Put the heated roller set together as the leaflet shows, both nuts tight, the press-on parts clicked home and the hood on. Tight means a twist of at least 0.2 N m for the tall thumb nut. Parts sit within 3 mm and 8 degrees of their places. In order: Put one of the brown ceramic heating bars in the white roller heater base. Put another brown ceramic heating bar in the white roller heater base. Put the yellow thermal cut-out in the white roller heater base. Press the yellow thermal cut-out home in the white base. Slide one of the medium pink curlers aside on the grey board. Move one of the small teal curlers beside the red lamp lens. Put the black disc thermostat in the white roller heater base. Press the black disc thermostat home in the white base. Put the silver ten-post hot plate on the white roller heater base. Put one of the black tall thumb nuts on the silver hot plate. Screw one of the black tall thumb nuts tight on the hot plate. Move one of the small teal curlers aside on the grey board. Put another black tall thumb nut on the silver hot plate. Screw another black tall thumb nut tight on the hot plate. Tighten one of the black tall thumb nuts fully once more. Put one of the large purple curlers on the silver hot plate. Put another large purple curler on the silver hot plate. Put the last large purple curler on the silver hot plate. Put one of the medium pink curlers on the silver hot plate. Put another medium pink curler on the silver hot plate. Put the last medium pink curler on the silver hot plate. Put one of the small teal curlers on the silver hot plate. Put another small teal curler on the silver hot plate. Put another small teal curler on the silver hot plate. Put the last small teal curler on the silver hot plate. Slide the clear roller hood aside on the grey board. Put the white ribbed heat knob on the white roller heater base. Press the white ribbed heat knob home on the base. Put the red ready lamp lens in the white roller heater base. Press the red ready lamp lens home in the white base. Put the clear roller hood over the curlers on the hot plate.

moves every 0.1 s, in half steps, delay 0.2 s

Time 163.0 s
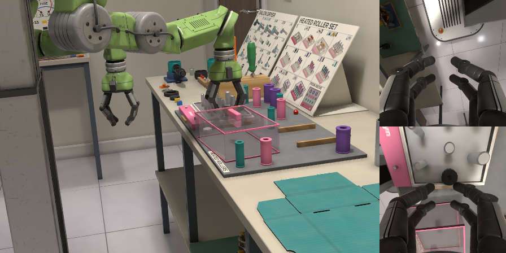C517 R526605615500600500598500521028t519479646i518523647m482522647r482478646e476539560 L443612628500600500400500504026t518521646i518479647m482479646r482521647e367544631

R460498541i500501501
R444496508t502508499
R462500464t501505499
R494500443t500501500e478516459 Le500498500
R531502458i500490498
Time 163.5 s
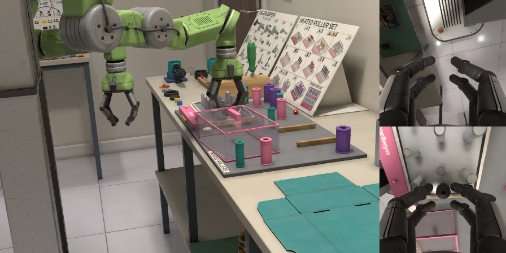C517 R522605621501600500598499521033t519478647i518528648m482522647r482478646e472539560 L444612628500600500400500504026t518521646i518479647m482479646r482521647e367544631

R556500496t500499500i500489497
R538500536t500499500i500497499
R501500556
R460498541i500502501
R445496510t502509498i500501500
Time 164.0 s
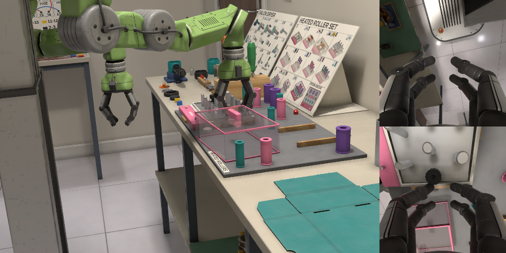C517 R529606618499600499598501521031t517473647i518520646m482522647r482478646e478538564 L444612628500600500400500504026t518521646i518479647m482479646r482521647e367544631

R467500467i500501500
R497500448
R506502457t500499500i500492498
R502500482i500491498
Ri500497500
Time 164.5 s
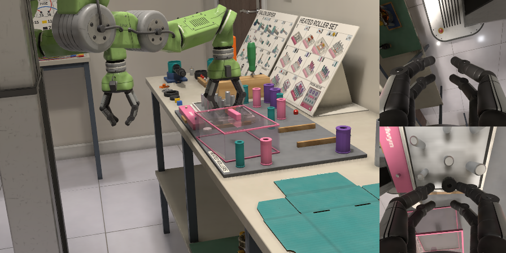C517 R523605617500600500598500521033t519479646i518529648m482522647r482478646e472539558 L444612628500600500400500504026t518521646i518479647m482479646r482521647e367544631

Ri500500501
Ri500501500
hold
R513500501
R542500507
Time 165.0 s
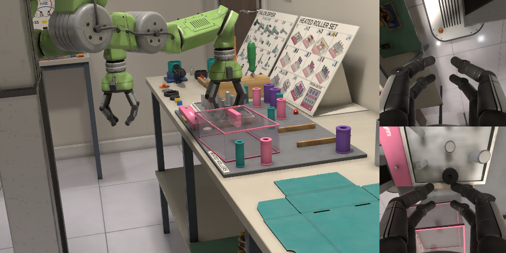C517 R523605615500600500598500521027t519478646i518522647m482522647r482478646e472539557 L444612628500600500400500504026t518521646i518479647m482479646r482521647e367544631

R542500521
R515500541
R481500538t500501500
R454498521
R455500488t501508499
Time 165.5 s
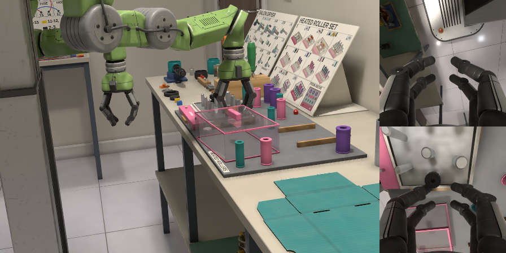C517 R529606619499600499598501521034t517472647i518522646m482522647r482478646e478538563 L444612628500600500400500504026t518521646i518479647m482479646r482521647e367544631

R474500457t500503500
R509500454t500501500
R545502480t500499500i500489498
R551498515
R520500542i500498500
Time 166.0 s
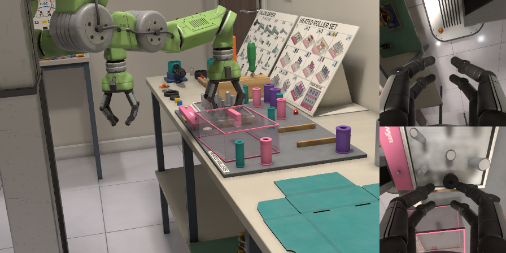C517 R524606615500600500598500521029t519479647i518525647m482522647r482478646e474539559 L443612628500600500400500504026t518521646i518479647m482479646r482521647e367544631

R482500540
R454496521t501506499i500501501
R453498487t501508498i500501500e465516471 Le500498500
R474500457t500503500
R510502456t500501500
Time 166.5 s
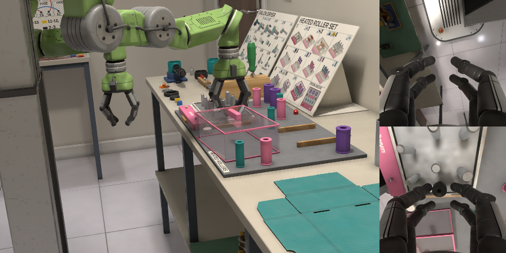C517 R523605621500600500598500521030t518477647i518524647m482522647r482478646e473539561 L444612628500600500400500504026t518521646i518479647m482479646r482521647e367544631

R545502480t500499501i500489498
R551500515t500499500
R520500542i500498500
R482500540
R454496521i500501500
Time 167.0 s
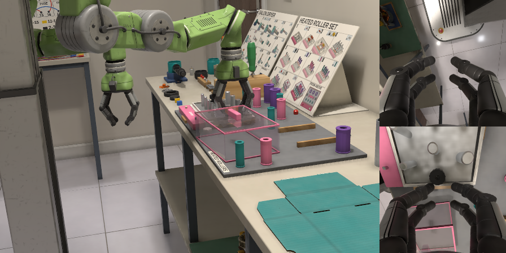C517 R529606617500600500598500521028t518478647i518522646m482522647r482478646e477539561 L443612628500600500400500504026t518521646i518479647m482479646r482521647e367544631

R453498487t501508498
R474500457t501503499
R509502454t500501500i500494499
R546502479t500499501i500489498
R551500515i500493499
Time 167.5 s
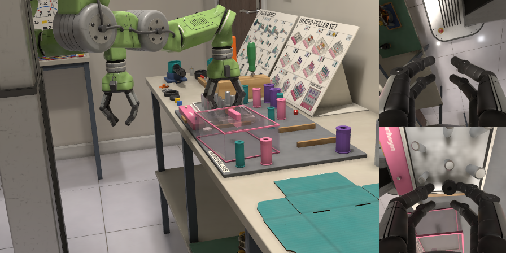C517 R522606617501600500598499521035t519479646i518530648m482522647r482478646e472539558 L444612628500600500400500504026t518521646i518479647m482479646r482521647e367544631

R520498545t500499500i500498500
R482500540i500501500
R454496521t501506498i500501500
R453498487t501509498
R476500456t500503499
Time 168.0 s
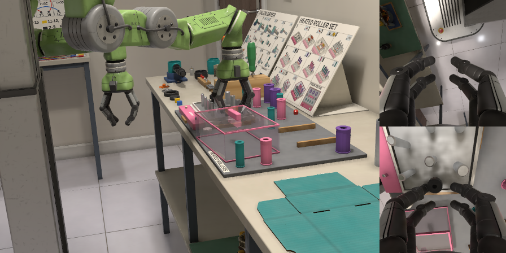C517 R526606622500600499598500521031t518474647i518521647m482522647r482478646e475538563 L444612628500600500400500504026t518521646i518479647m482479646r482521647e367544631

R501502457t500500501
R521502485t500499501i500489498
R525498514500496500500i500491498
R511500526500488500500i500497500
R501500522500480500500t500499499i500501500m500501499
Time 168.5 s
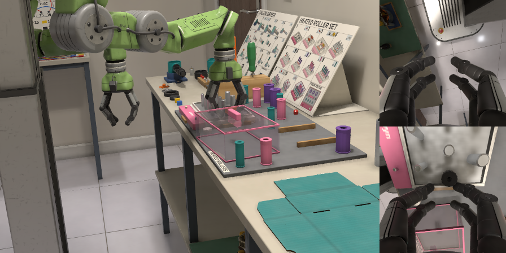C517 R525606617500600500598500521028t518478647i518522647m482522647r482478646e474538560 L444612628500600500400500504026t518521646i518479647m482479646r482521647e367544631

R503498510500470500500t500499500m500501500
R504498502500470500500m500501500
R502498499500478500500
R500500497500486500500
hold
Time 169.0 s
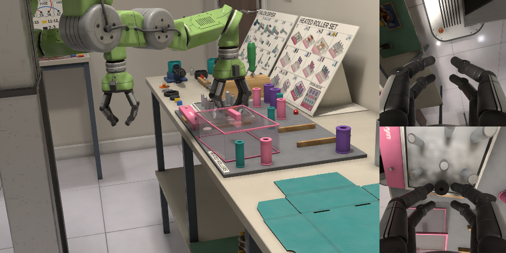C517 R526606621500600499591500542029t518477647i518522646m482522647r482478646e476538563 L444612628500600500400500504026t518521646i518479647m482479646r482521647e367544631

hold
hold
hold
Rt500504499i500498500m500497500r500502500
Rt500506499i500492500m500491500r500507500
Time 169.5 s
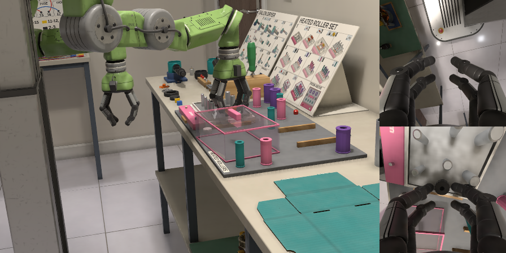C517 R526606621500600499589500546029t518477647i518522646m482522647r482478646e476539563 L444612628500600500400500504026t518521646i518479647m482479646r482521647e367544631

Rt500505500i500490500m500495500r500510500
Rt500499500i500499500m500495500r500504500
Rt500499500i500501500m500495500r500504501
Rt500514495i500481492m500482493r500515493
Rt500527488i500463481m500467481r500532482
Rt500535480i500453468m500461470r500539470
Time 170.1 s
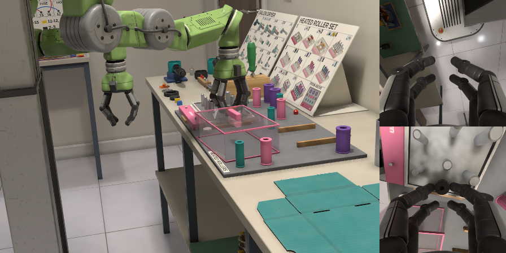C517 R526606621500600499589500546024t518479647i518519647m482513647r482486647e476539563 L444612628500600500400500504026t518521646i518479647m482479646r482521647e367544631

R499498498502502499500t500533481i500454469m500467475r500533476
R498498497502516499500t500533481i500454469
R495498496500530500500
R495498496500536500500m500467476r500533476
R495498496500534500500
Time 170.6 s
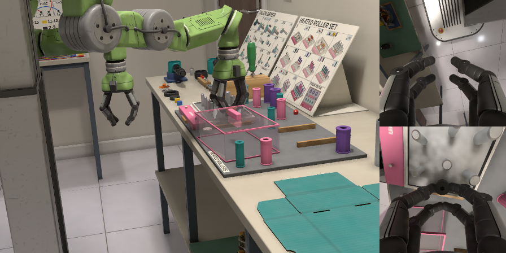C517 R526606620500600500592500538018t518483646i518517646m482504642r482495642e475538562 L444612628500600500400500504026t518521646i518479647m482479646r482521647e367544631

R496498498500522500500
R499498498
hold
hold
R499498498500516500500
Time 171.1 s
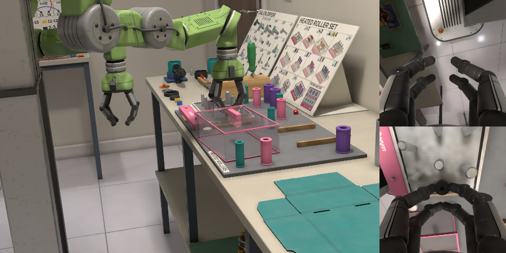C517 R525606620500600499598500519018t518483646i518517646m482504642r482495642e475538562 L444612628500600500400500504026t518521646i518479647m482479646r482521647e367544631

R496498498500532500500e496504498 Le500498500
R493498497502538499500 Le501508504
R494498499502536499500
R497498500500522500500
hold
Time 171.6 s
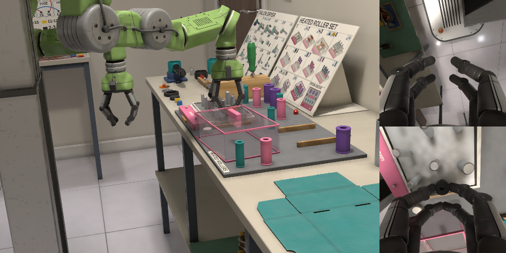C517 R524606620501600500600499501018t518483646i518516646m482504642r482495642e474538561 L443612628500600500400500504026t518521646i518479647m482479646r482521647e367544631

hold
R497498500500516500500
R494498499500532500500
R494498499502538499500
R494498499502536499500
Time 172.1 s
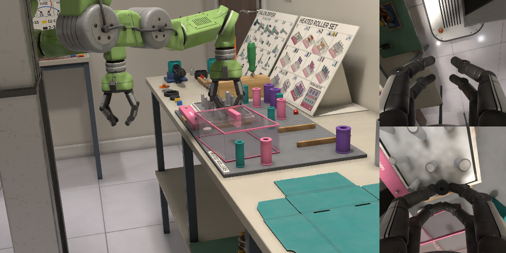C517 R523606620500600499599499483018t517483646i518516646m482504642r482495642e474537562 L444612628500600500400500504026t518521646i518479647m482479646r482521647e367544631

R497498500501524502500
R499498498
R499498498500502500500
hold
R499498498500504500500i499454469
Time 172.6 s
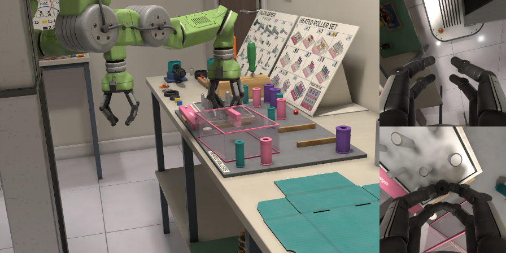C517 R522606621500600500593500464017t517483646i518516646m482504642r482495642e474536561 L444612628500600500400500504026t518521646i518479647m482479646r482521647e367544631

R497498500500516500500i499454469
R496498501502532499500i499454469
R496498501502538499500i499454469
R496498501500536500500i498454469
R497498500500524500500t502533481i498454468
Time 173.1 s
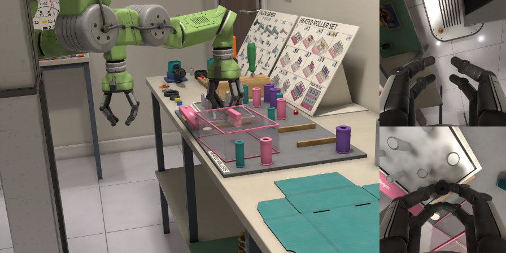C517 R522606621500600500587499450017t517483646i518516646m482504642r482495642e473536561 L444612628500600500400500504026t518521646i518479647m482479646r482521647e367544631

Ri498454468
Ri498454469
Ri498454469
Rt502526487i498463479m500474483r500526483
Rt501509497i499486495m500490496r500510496
R499496498t500499500i500500501m500500501r500500501 L502500499t500503500i500497500m500497500r500503500
R499482498t500499500i500501500m500501500r500499500 L514496502500496500500
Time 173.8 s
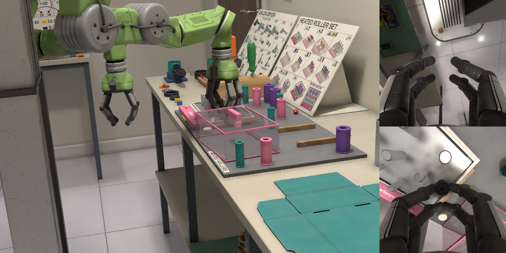C517 R521606621500600500579499439018t517482646i518517646m482505643r482495642e473535561 L444612628500600500400500504026t518521646i518479647m482479646r482521647e367544631

R497464492500500500500t500499499i500501499m500501499r500499499 L532490507500492500500i500498500m500498500
R487446472500494500500t500499500i500501499m500501499r500499499e482494476 L557482511500484500500
R475440449500488500500t500496500i500504500m500510501r500491501e470506458 L577478514500478500500e584558476
R465456427501484502500t501497500i500504500m500512502r500488502e458522442 L589474517500474500500e602562488
R459478412498482501500t501499500m500512503r500489503e451538432 L596472520501470502500
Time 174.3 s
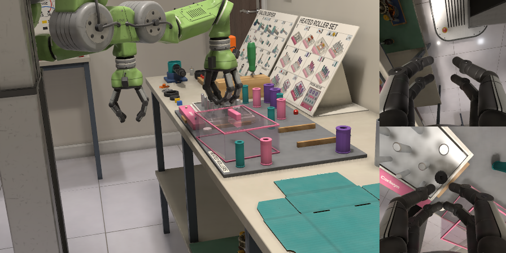C517 R519595616501600500582499443024t517479646i518519646m482509643r482491643e469534556 L455609631500600499400500493031t518524646i518477647m482477647r482524647e379553624

R454490405497478502500r500492502e445542431 L598472520501468502500
R453500403497476502500t501500501m500504502r500496502e444542432 L596474520502466499500
R453504403497476502500m500502501r500497501e441536432 L596472520502464499500
R450504403497476502500m500502500e438526434 L597472522500464500500
R450504403497474502500m500501500 L597472522500466500500
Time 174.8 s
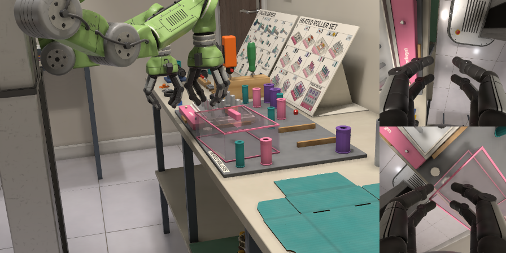C517 R508592593501600501591499458028t518478647i518522646m482521646r482479646e457543540 L479602636500600500406500466031t518524646i518477647m482477647r482524647e403561625

R452506402497474502500e430510440 L595472523502464499500
R452506402498474501500e427514447 L592472525500464497500
R451506405498472501500e423520454 L588474533500466497500e583472516
R452512406497474502500e422520467 L565484557502468499500
R451524412497474502500 L538496581500470497500
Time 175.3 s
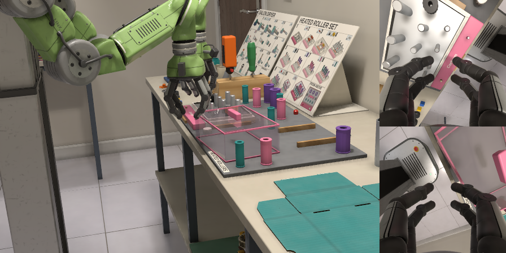C517 R494593565501600501599499484028t519478647i518522646m482522647r482478646e433550520 L508594644499600499425499434031t518524646i518477647m482477647r482524647e438557630

R446544425497474502500 L509510595500470497500
R438558438497476502500 L489520591503474498500
R427562454498478501500 L485538568503482498500
R418554465499480498500 L488550541502488499500
R422542474499482498500 L492544516e490516500
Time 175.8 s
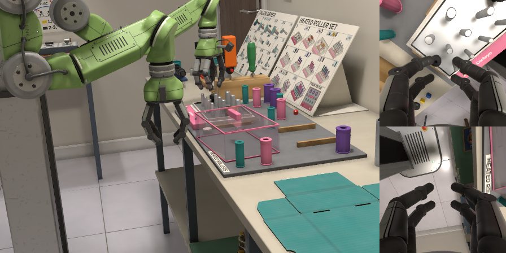C517 R481603547500600500600500505028t519478647i518522646m482522647r482478646e414552515 L512597665500600500443499418031t518524646i518477647m482477647r482524647e445558635

R433532479498486501500 L497530502
R452522485498490501500 L499514498
R471514491 L499504498
R485506496
Re496510498
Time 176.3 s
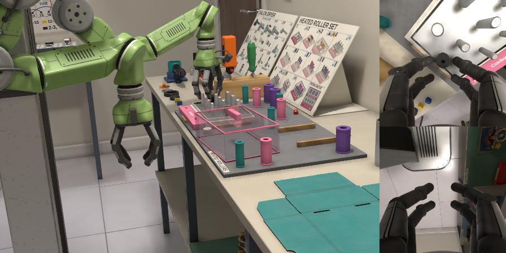C517 R464612541501600499598500518029t519478647i518522646m482522647r482478646e400544499 L511605668500600500446500416031t518524646i518477647m482477647r482524647e444562636

hold
hold
R500500500500498500500 Lt500499500i500501500m500501500r500499500
L499498498t500496499i500508498m500507498r500492498
Lt500499500i500502500m500502500r500497500
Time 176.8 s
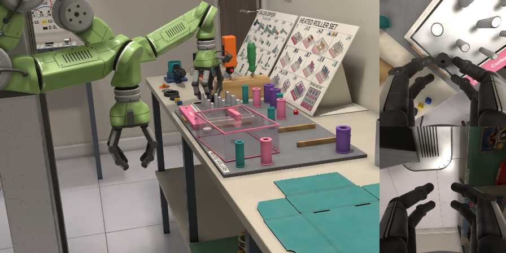C517 R463613541500600500598500518029t519478647i518522646m482522647r482478646e400544497 L511605668500600500446500416031t518524646i518477647m482477647r482524647e444562636

Lt500494500i500506500m500506500r500494500
L497500500t500491501i500499501m500503501
Li500499500m500504500r500496500
Lt500502500m500504500r500495500
Lm500505500
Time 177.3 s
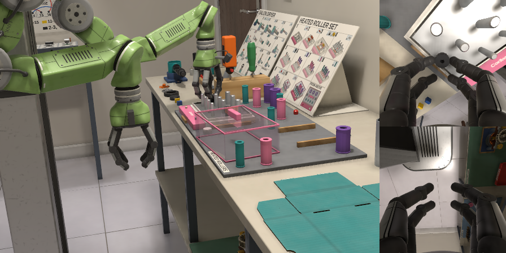C517 R463613541500600500598500519029t519478647i518522646m482522647r482478646e400544497 L511605668500600500446500416023t518517647i518479647m482483646r482517646e444562636

Lt500488495i500515495m500512495r500488495
Lt500474489i500532485m500527485r500473485
Lt500468484i500541477m500534477r500466477
L500498500500502500500t500467481i500544473m500531478r500469477
L502498503500514500500i500545472m500531478r500469478
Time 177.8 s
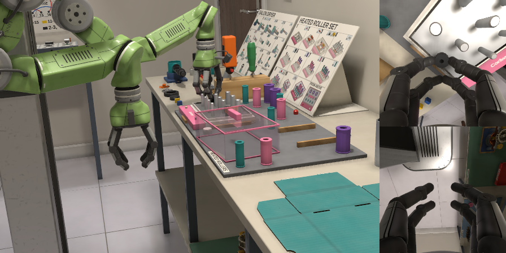C517 R463613541500600500598500519029t519478647i518522646m482522647r482478646e400544497 L511605668500600500446500416019t518515646i518480646m482495642r482505642e444562636

L504498505502526499500t500469482i500544473m500529479r500470479
L504498505502532499500i500543475m500529481r500471480
L504498505500532500500t500470483i500542476m500528481r500472481
L504498502500520500500
Lt499471484i500541476m500527482r500473482
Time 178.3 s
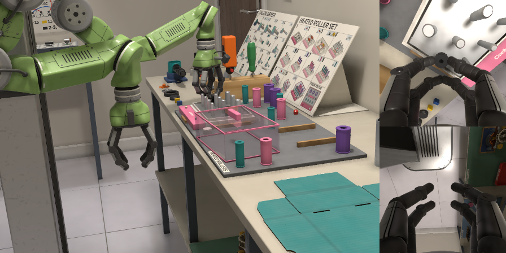C517 R463613541500600500598500519029t519478647i518522646m482522647r482478646e400544497 L511605668500600500429500430018t519514646i518480646m482495642r482505642e444562636

L501498502
Li500540477
L501498502500504500500
L504498502500516500500m500526483
L505498504499528498500
L505498504499534498500
